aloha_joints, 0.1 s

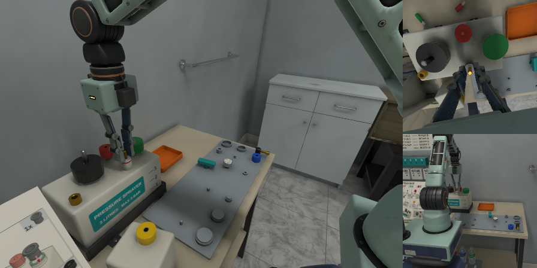R joints -5 36 2 80 -2 65 2, 594 59 956, -1 0 -100, 8 -100 0, 20. Torso joints 314. Base. Camera 224 315 1232, 44 -76 -47, -86 -51 3
[-0.079, 0.634, 0.039, 1.392, -0.027, 1.127, 0.042, 0.14, 0.314, 0.000, 0.000, 0.000]

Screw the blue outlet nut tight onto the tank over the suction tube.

[-0.079, 0.630, 0.039, 1.387, -0.027, 1.136, 0.041, 0.14, 0.314, 0.000, 0.000, 0.000]
